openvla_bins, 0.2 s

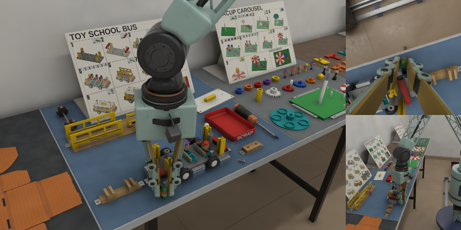R -21 167 735, -2 84 54, -99 5 -11, 19. Base. Camera 579, 2 -84 -54

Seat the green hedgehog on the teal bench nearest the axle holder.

128 119 122 128 128 128 21 128 128 128
